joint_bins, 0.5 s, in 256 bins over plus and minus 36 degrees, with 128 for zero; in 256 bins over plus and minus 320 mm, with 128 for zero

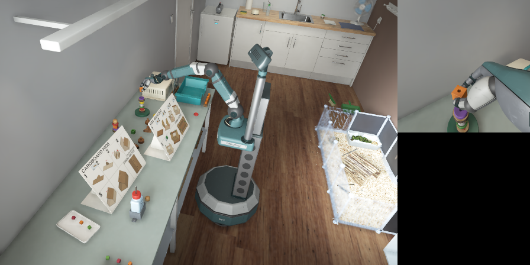R joints 7 32 83 10 57, 794 -48 1003, 51 45 -73, 66 -75 0, 12, tips 15 28 124, 15 65 125, 7 45 63. Torso joints 514. Base. Camera -3 1747 2074, 14 -79 -60, -97 -23 8

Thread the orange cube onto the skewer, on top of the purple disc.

127 133 130 122 128 0 128 128 128 128 128 128 128 128 128 128 128 128 128
